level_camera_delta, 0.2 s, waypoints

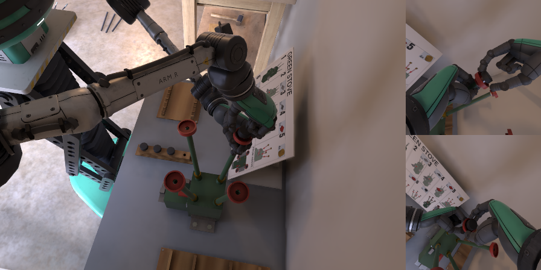R 99 484 291, -18 98 -12, 98 18 -1, 33, tips 16 23 125, 24 70 125, 7 71 126, -10 42 60, -22 40 55. L 89 538 266, -15 -13 -98, -97 -14 17, 0, tips 16 -47 121, 24 -52 126, 5 -42 121, -10 -43 56, -22 -42 51. Base. Camera 883, 2 87 49, 100 -2 0

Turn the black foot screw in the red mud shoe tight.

R502500502507462504499t500499500i500500500m500498500r500499502l501499503 L504503511501499500500t505468479i493522489m499511493r500500500l501501501 B500500500
